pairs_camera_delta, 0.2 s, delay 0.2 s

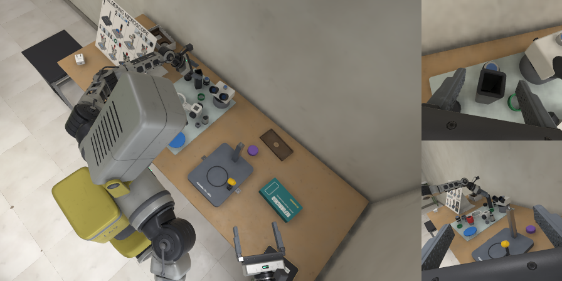R 134 265 784, -13 -87 48, 99 -8 12, 110. L -66 -350 1316, 63 15 76, 27 88 -39, 70. Base. Camera 1170, 7 -43 -90

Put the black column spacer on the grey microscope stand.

R: position x=+0 y=+0 z=+0 | L: position x=+2 y=+7 z=+15 rotation rx=-0.5 ry=-0.1 rz=+0.0 | base forward=+0 left=+0 turn_left=+0.0
